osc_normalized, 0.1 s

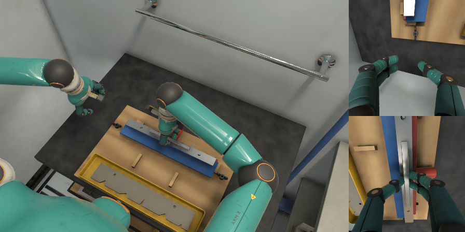R 468 10 75, -1 2 -100, 100 2 -1, 6, tips 0 -12 145, 12 11 147, -12 11 146. L 436 276 137, 31 4 -95, -95 -2 -31, 42, tips 0 33 145, 12 -26 147, -12 -27 147. Base. Camera 81 -226 916, 47 26 -84, 48 -87 0

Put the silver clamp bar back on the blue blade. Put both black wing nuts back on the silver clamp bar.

[0.001, 0.000, -0.004, 0.000, 0.000, 0.000, 1.00, 0.000, 0.000, 0.000, 0.000, 0.000, 0.000, 0.000, 0.000, 0.000, 0.000, 0.000, 0.000, 0.000, 0.000, 0.000, 0.45, 0.000, 0.004, -0.006, 0.000, 0.033, -0.006, 0.000, 0.040, -0.006, 0.000, 0.000, 0.000]
